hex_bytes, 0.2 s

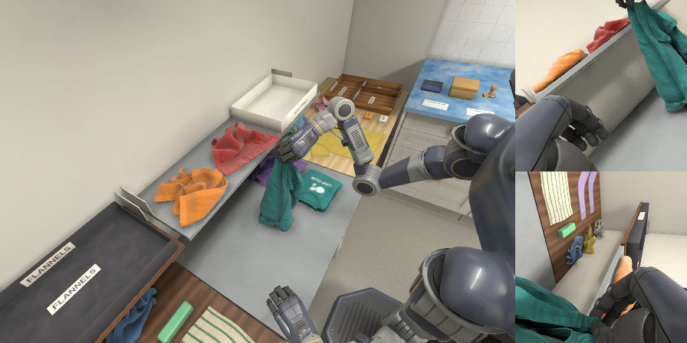R 42 588 648, -68 66 32, -42 0 -91, 0, tips 15 47 121, 22 59 125, 4 59 124, -13 55 122, -27 56 109. L 19 755 232, -27 82 51, 38 57 -73, 40, tips 15 -19 124, 21 -74 125, 4 -74 125, -13 -75 122, -28 -77 109. Base. Camera 978, -6 71 70, 100 8 0

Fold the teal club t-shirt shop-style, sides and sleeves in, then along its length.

91C80C8AD7F385C80DFF2800800800800800800800800800800800800800800800800800800800800800963800800800800800800800800800800800800800800800800800800
